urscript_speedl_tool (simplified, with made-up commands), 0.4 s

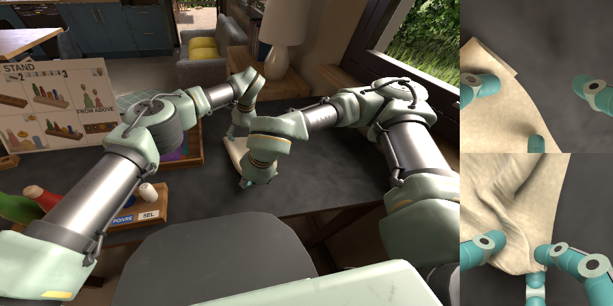R 68 447 282, -3 98 20, 17 21 -96, 21, tips 0 -39 147, 8 2 145, -8 3 146. L 49 455 513, -1 97 23, -9 -23 97, 73, tips 0 45 147, 39 -22 146, -39 -22 146. Base. Head -10 48. Camera 478, 0 75 66, 100 0 0

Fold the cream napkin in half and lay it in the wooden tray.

right: speedl(in_tool([0.000, 0.000, 0.000, 0.00, 0.00, 0.00]), a=5)
right: rq_move(244)
right: set_thumb([0.000, 0.000, 0.000])
right: set_index([0.000, 0.000, 0.000])
right: set_middle([0.000, 0.000, 0.000])
left: speedl(in_tool([-0.001, -0.005, 0.010, 0.00, 0.00, 0.00]), a=5)
left: rq_move(123)
left: set_thumb([0.000, 0.000, 0.000])
left: set_index([0.000, 0.000, 0.000])
left: set_middle([0.000, 0.000, 0.000])
set_base([0.000, 0.000, 0.000])
set_head([0.00, 0.00])
